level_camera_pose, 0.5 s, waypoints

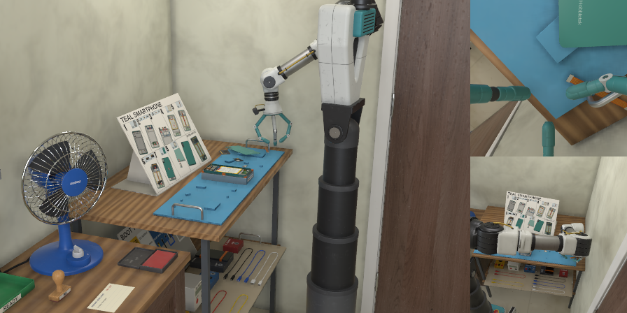R 169 774 2400, 9 99 -5, -1 5 100, 45, tips 0 -29 169, 25 14 170, -25 14 170. Base. Camera 809, 0 32 95, 100 -1 0
R542693850509599495499505600045t500500500i500500500m500500500 B500500500

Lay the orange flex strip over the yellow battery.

R538694853503600498496502600019t500514498i488493498m512493497
